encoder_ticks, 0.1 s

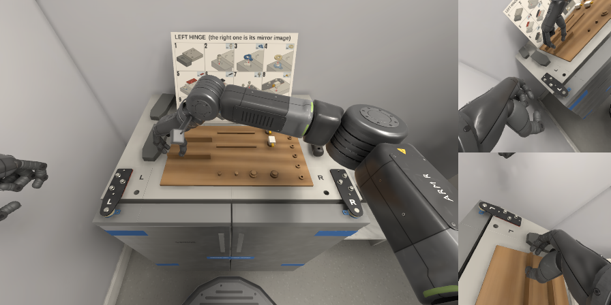R joints 91 7 -84 83 81 -54 5, 482 165 66, 2 6 -100, 31 95 7, 34, tips 15 22 125, 24 71 126, 6 71 125, -10 40 66, -22 39 59. L joints 124 114 -93 136 93 -77 9, 298 396 132, 0 0 -100, -97 26 0, 17, tips 17 -24 107, 17 -70 108, 6 -43 74, -10 -40 66, -21 -39 59. Torso joints 224. Base. Head 0 43. Camera 127 3 468, 65 0 -76, 0 -100 0
3081,2125,1093,2995,2970,1435,2102,34,15,22,125,24,71,126,6,71,125,-10,40,66,-22,39,59,3454,3341,991,3595,3105,1175,2149,17,17,-24,107,17,-70,108,6,-43,74,-10,-40,66,-21,-39,59,224,0,0,2048,2049,2538

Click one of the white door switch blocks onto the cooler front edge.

3070,2200,1118,2985,3059,1412,1949,30,15,26,124,24,68,125,6,68,125,-10,40,66,-21,39,59,3454,3341,992,3595,3105,1174,2149,17,17,-24,106,17,-70,107,6,-43,75,-10,-40,65,-21,-39,59,224,0,0,2048,2049,2537
